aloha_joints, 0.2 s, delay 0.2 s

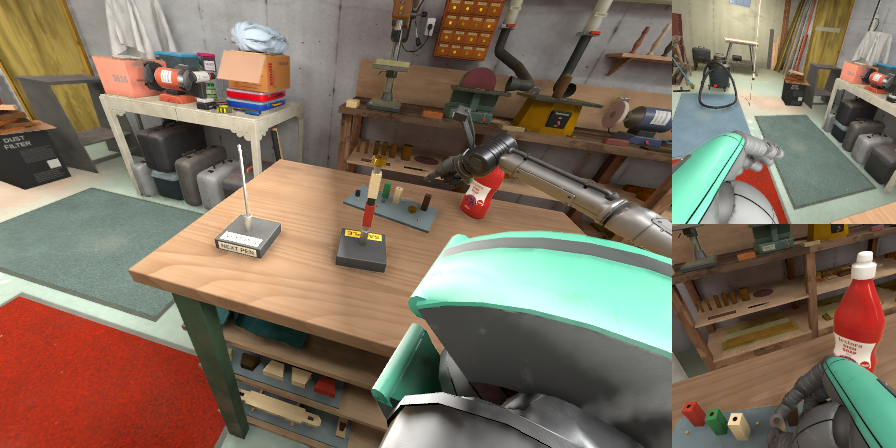R joints 98 132 -86 106 57 -49 102, 280 -758 1065, 69 -12 -71, -18 -98 -1, 2, tips 15 35 124, 16 60 125, 6 44 69, -10 41 61, -22 40 55. L joints 86 47 -42 134 55 -91 108, 448 54 1235, 38 -65 -66, -91 -38 -15, 96, tips 15 12 123, 21 -106 124, 4 -106 125, -13 -107 122, -28 -104 102. Torso joints 248. Base. Head -52 30. Camera 109 -71 1319, 47 -68 -56, -78 -62 9
[1.500, 0.812, -0.733, 2.346, 0.966, -1.592, 1.890, 1.00, 0.015, 0.012, 0.123, 0.021, -0.106, 0.124, 0.004, -0.106, 0.125, -0.013, -0.107, 0.122, -0.028, -0.104, 0.102, 1.702, 2.297, -1.497, 1.844, 0.987, -0.860, 1.784, 0.02, 0.015, 0.035, 0.124, 0.016, 0.060, 0.125, 0.006, 0.044, 0.069, -0.010, 0.041, 0.061, -0.022, 0.040, 0.055, 0.248, 0.000, 0.000, 0.000, -0.908, 0.522]

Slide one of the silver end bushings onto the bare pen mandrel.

[1.497, 0.814, -0.734, 2.347, 0.964, -1.589, 1.890, 1.00, 0.015, 0.012, 0.123, 0.021, -0.106, 0.124, 0.004, -0.106, 0.125, -0.013, -0.107, 0.122, -0.028, -0.104, 0.102, 1.703, 2.248, -1.350, 1.985, 1.078, -0.996, 1.742, 0.00, 0.016, 0.042, 0.122, 0.016, 0.056, 0.124, 0.006, 0.044, 0.067, -0.010, 0.042, 0.060, -0.021, 0.040, 0.054, 0.249, 0.000, 0.000, 0.000, -0.907, 0.522]
